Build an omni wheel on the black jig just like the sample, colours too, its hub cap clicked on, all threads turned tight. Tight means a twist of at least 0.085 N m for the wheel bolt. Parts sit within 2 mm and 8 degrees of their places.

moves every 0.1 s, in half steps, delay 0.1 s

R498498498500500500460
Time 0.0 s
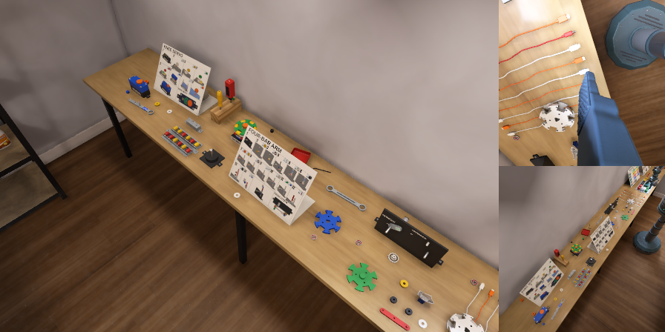C550 R705798276499600500401499486090e666648264

R488502512500492500460
R474510537500482500460
R457520562500470502464
R448526577500462502500
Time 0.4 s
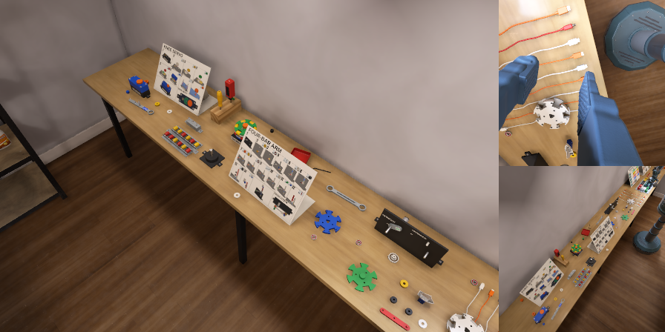C550 R702800281499600500402499478050e666648267

R440528583500458502500
R439528585500456502500
R439528587500456502500
R441528587500456502500
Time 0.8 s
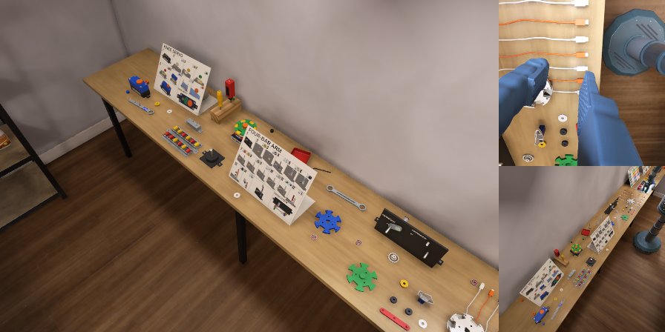C550 R691806298498600498413497450040e664652280

R441528585500456502500
R441528585500458502500
R439528585500458502500
R439528587500456502500
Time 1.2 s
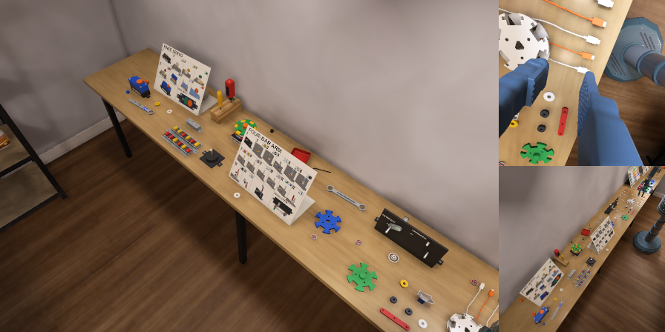C550 R679812316498600497432496427040e658657296

R441528587500456502500
R441528585500456502500
R441528585500458502500
R441528585500458500500
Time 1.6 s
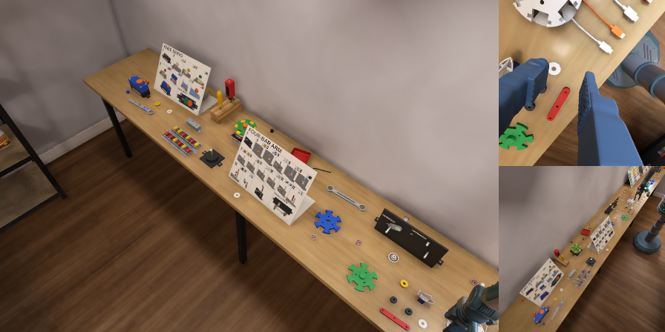C550 R667819334498600495458494409040e650664310

R441528587500456500500
R441528587498456500500
R441528585498456502500
R441528585500458502500
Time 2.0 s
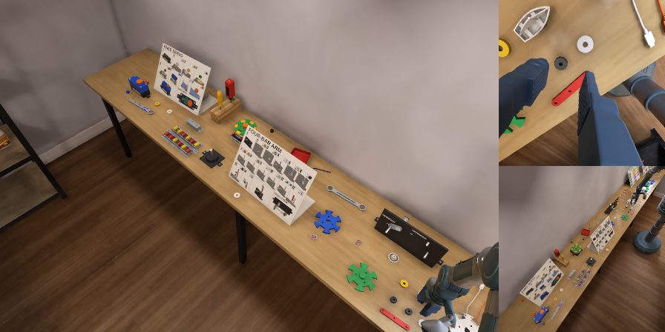C550 R655825352499600492488492401040e639672322

R442528582500458500500
R446528578500460500500
R454530564500466500500
R467532548502476500500
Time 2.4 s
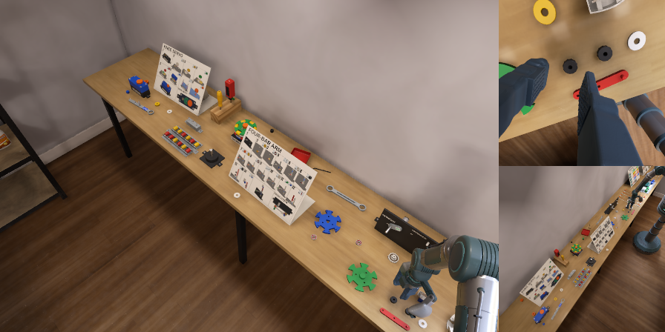C550 R644831368501600491517491402040e629681332

R480524526502486500500
R491510509
hold
hold
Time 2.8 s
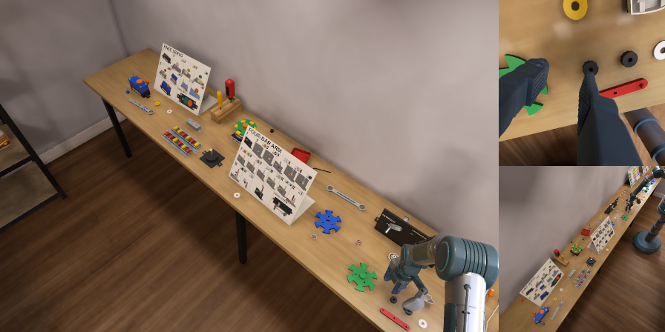C550 R640836374502600491526491404040e625688336

hold
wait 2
R497494494
hold
hold
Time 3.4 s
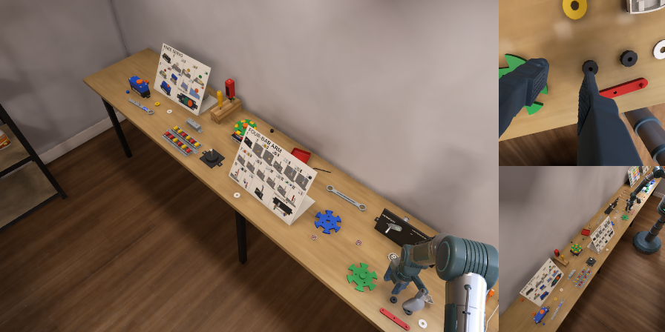C550 R640836373502600491526491404040e625687336

hold
B501501500
B505504500
B512509500
B521516500
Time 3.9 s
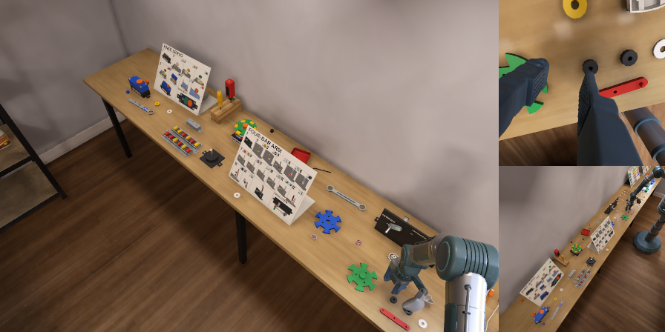C550 R640835374502600492526491404040e624687336

B530523500
B537530500
R498498498 B543535500
B549539500
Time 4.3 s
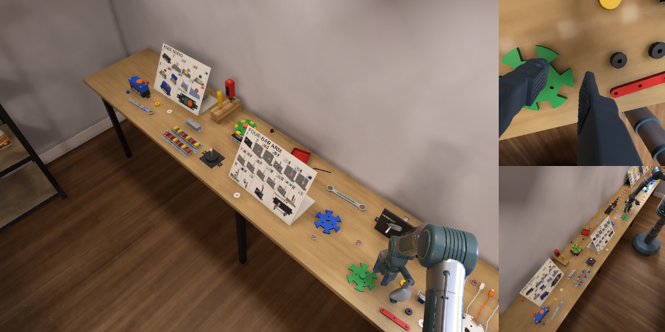C550 R630836384502600492526491404040e614687346

B553542500
B556544500
B557545500
B557545500
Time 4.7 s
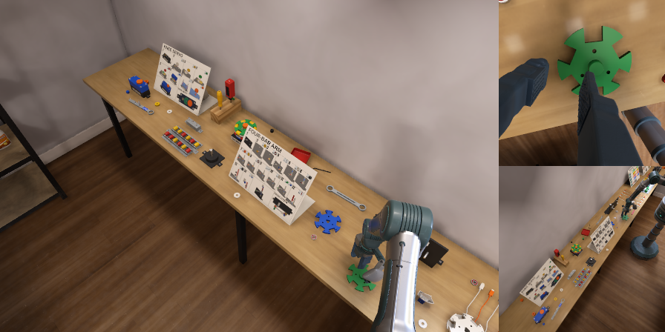C550 R610836402502600491526491404040e595687364

B555543500
B552541500
B548537500
B542533500
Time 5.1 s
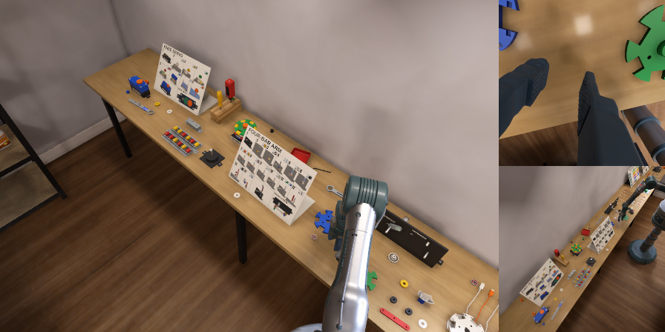C550 R590836422502600491526491404040e575687384

B535528500
B527522500
B519515500
B510508500
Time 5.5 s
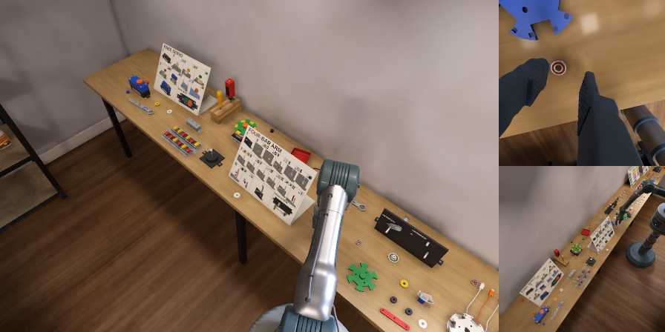C550 R576836435502600491525491404040e561687397

hold
hold
hold
hold
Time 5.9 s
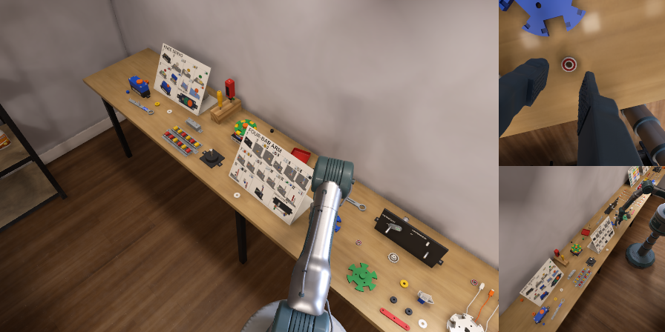C550 R574835437502600492525491404040e558687399

hold
hold
hold
R505496519
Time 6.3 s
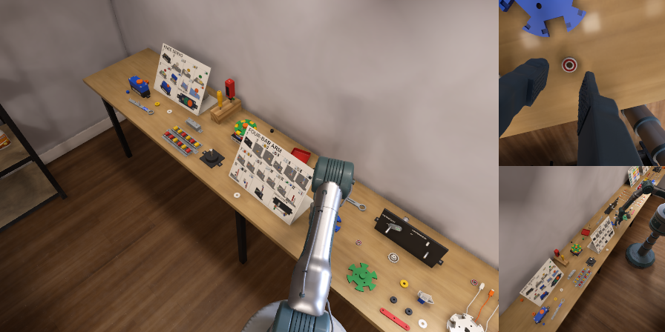C550 R574836437502600491525491404040e558687399

R513496542
R518500562
R520508564
R514522548
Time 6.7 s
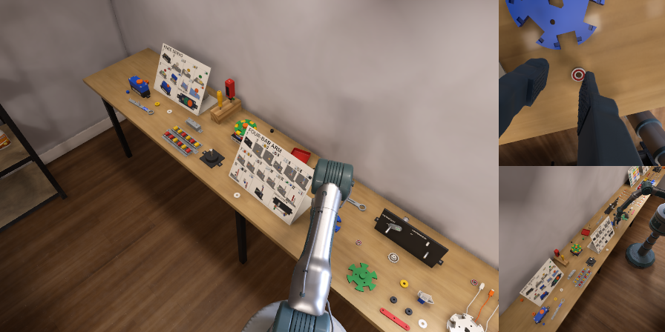C550 R576836444502600491525491404040e559691400

R508532525
R501532508
R500522500
R498512498
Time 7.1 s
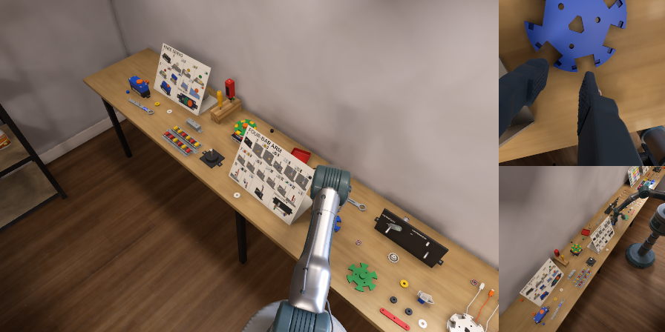C550 R578842452502600491525491404040e559701402

hold
hold
hold
R500512498
R500526498
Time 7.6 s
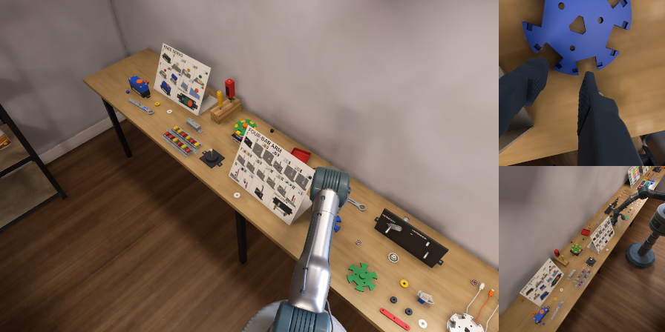C550 R578843452502600491525491404040e559703402

R499530496
R497520496
R498514498
R497512496
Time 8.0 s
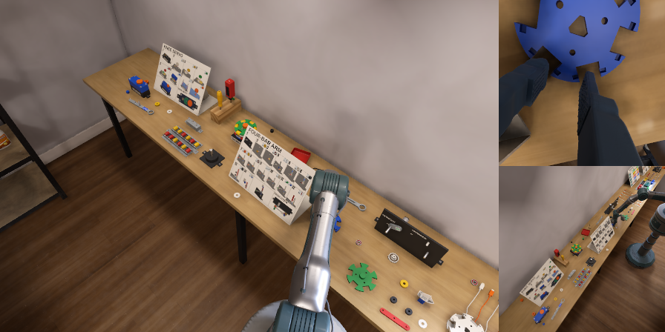C550 R578849452502600491525491404040e560708403

R498506498
R500500498
hold
R499498496502500500460
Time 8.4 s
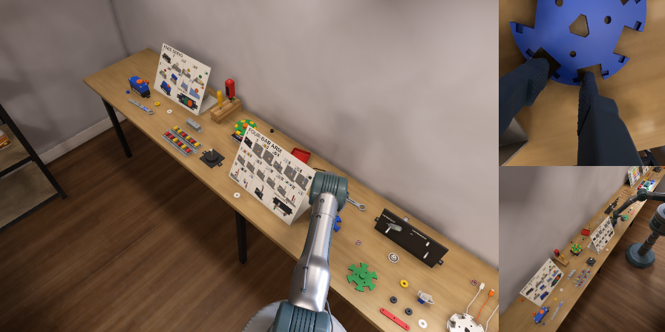C550 R578851452502600491525491404040e560710403

hold
hold
R498496498
hold
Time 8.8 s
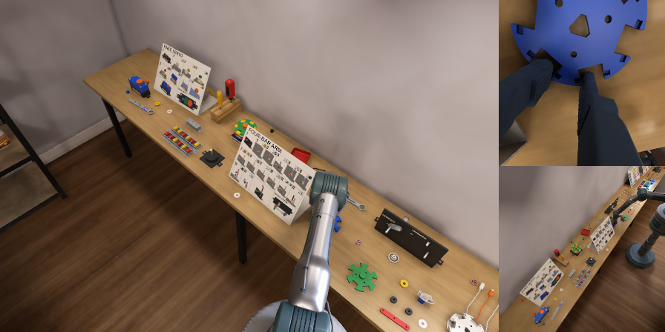C550 R578851452502600492525492404035e560709403

hold
hold
hold
R498472498
R503448493500502498500
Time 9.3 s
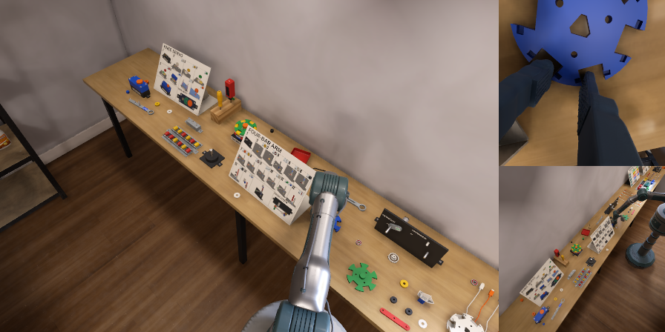C550 R578851452502600492525492404035e560709403

R526436472500512498500
R547444442500524500500
R565450425500532502500
R568454422498534500500
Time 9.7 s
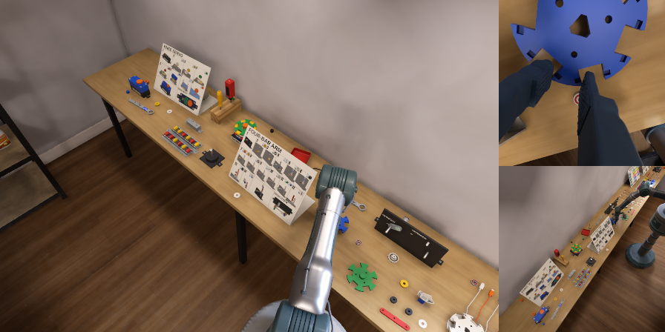C550 R585840445502600493515492401035e563698400

R568458422498534500500
R566460422498534498500
R568460420500532498500
R568460420498532500500
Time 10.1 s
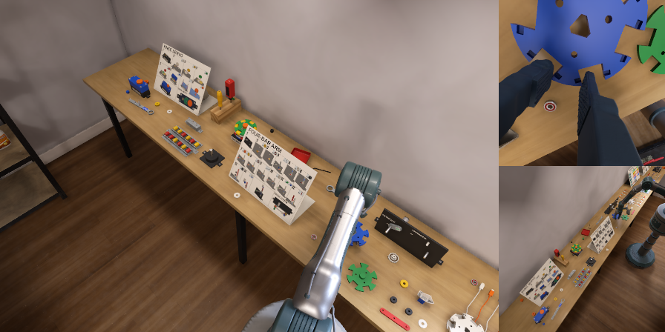C550 R599832429500600492491492401035e574687392

R568460420498534500500
R568460422498534500500
R568458422500532498500
R568458422500532498500
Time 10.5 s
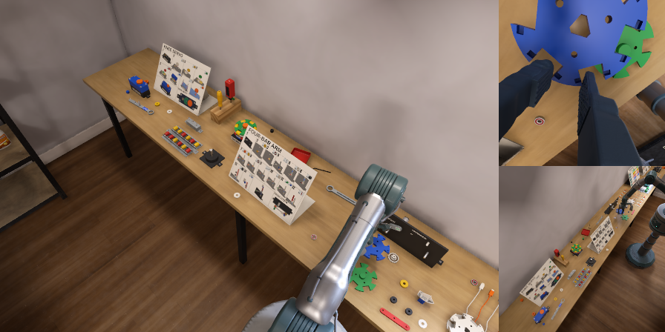C550 R613824413497600492468492406035e585678382

R568458422500534498500
R568460422498534500500
R566460420498532500500
R566460422498532500500
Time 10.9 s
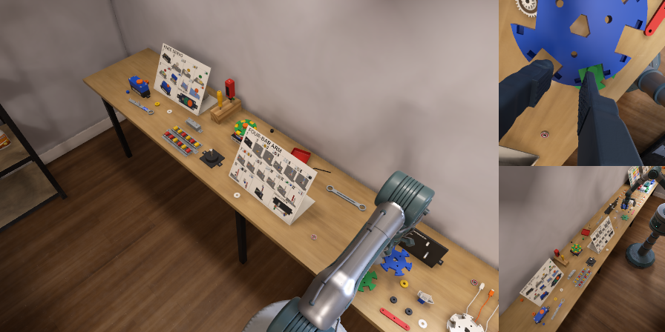C550 R628816398495600493446491416035e593671370

R566460422500534498500
R568458422500534498500
R568460422500532498500
R568460422498532500500
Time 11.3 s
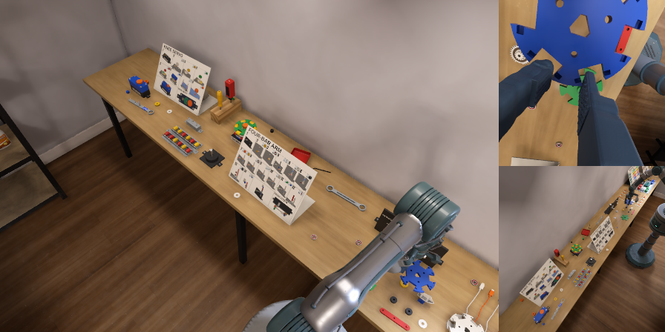C550 R642809383494600494428492431035e600666357

R568460422498534500500
R568458422498534498500
R568458422500532498500
R566460422500532498500
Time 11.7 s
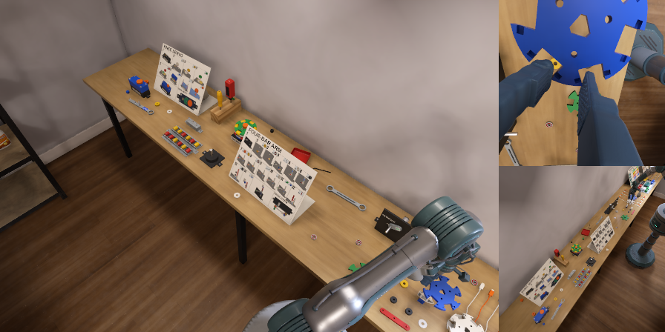C550 R656801367493600495414491450035e606663345

R565462425500532498500
R560464430498530500500
R549470439498524500500
R537476453500518498500
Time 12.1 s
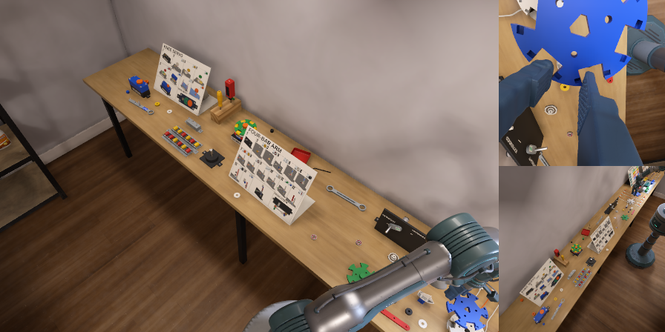C550 R669794353491600497405491470035e610662334

R520486472500510498500
hold
hold
hold
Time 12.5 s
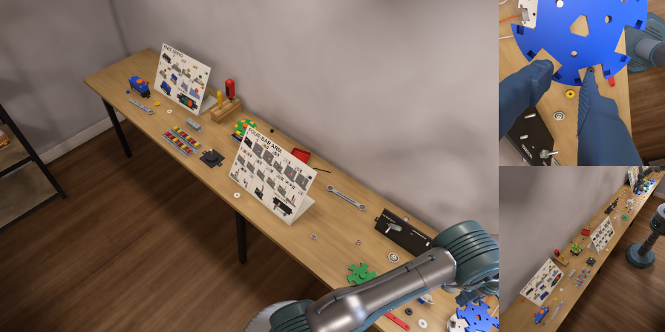C550 R673792348492600498403491476035e611662330

R498496498
hold
B501501500
B503502500
B506505500
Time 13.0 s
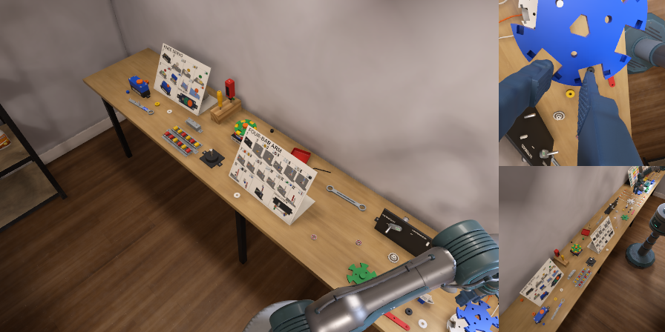C550 R673792348492600497403491476035e611662330

B509508500
B513511500
B516513500
B520516500
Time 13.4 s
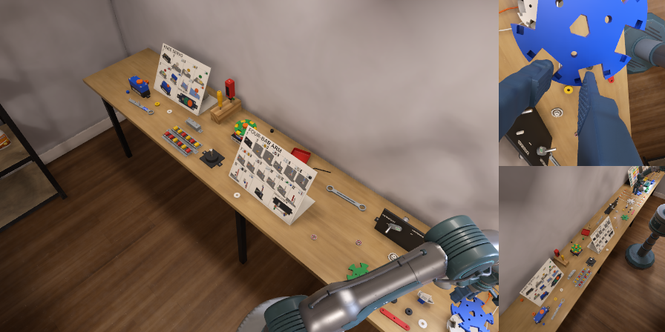C550 R669792352492600498403491476035e608662333

B523518501
B526521501
B528523500
B531526500
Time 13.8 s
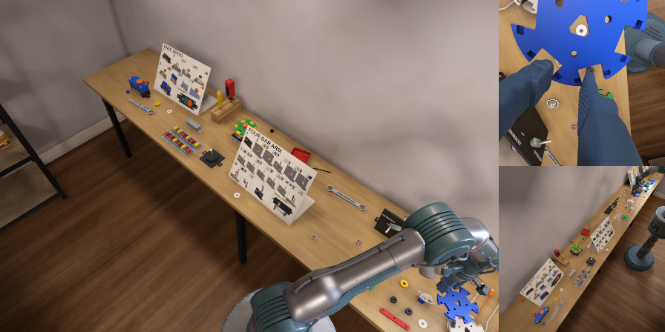C550 R660792361492600497403491476035e599662341

B535528500
B538531501
B540533500
B542535500
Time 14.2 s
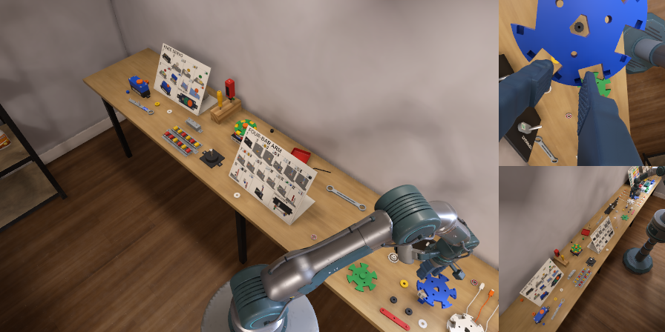C550 R646792373492600498403491475035e586662353

B545537500
B548539501
B550540501
B552542501
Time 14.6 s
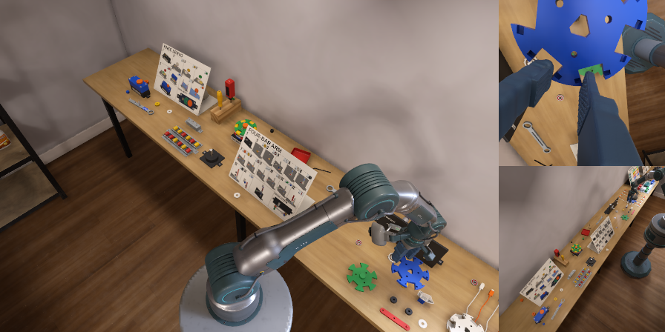C550 R629792389492600498403491475035e569662369

B553544500
B555545500
B557546501
B558548501
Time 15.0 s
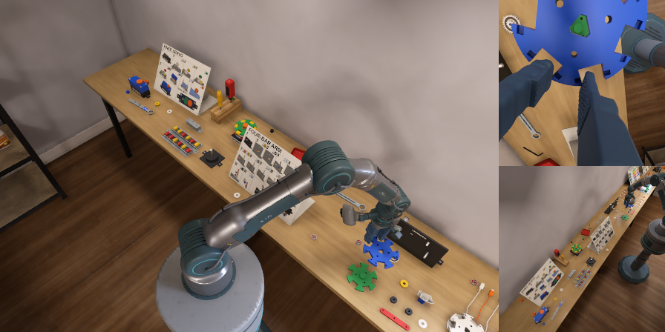C550 R608792409492600497403491475035e548662388

B559549500
B561549500
B562550501
B562551501
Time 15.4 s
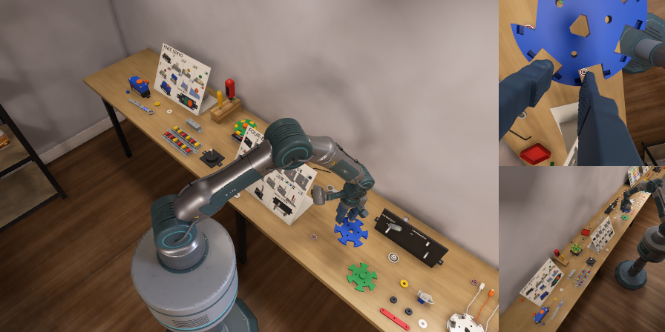C550 R584792430492600497404491475035e525662409

B562551501
B563551500
B564552500
B564552501
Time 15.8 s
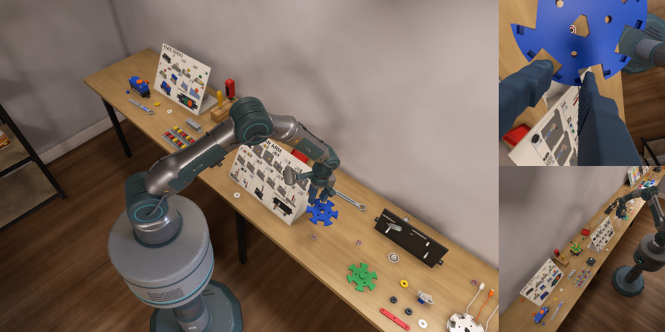C550 R560792452492600497404491475035e501662431

B563552501
B562551501
B562550500
B561550500
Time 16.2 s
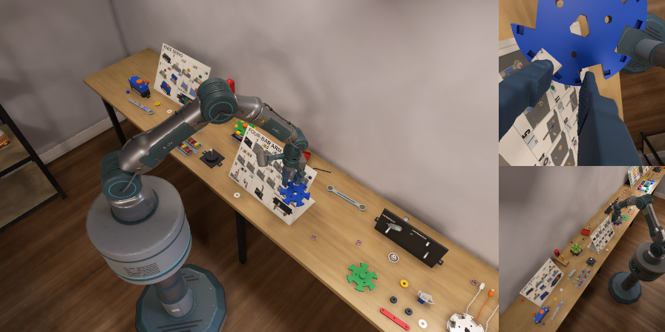C550 R535792475492600497404491475035e476662454

B561549500
B560549501
B558548501
B556547501
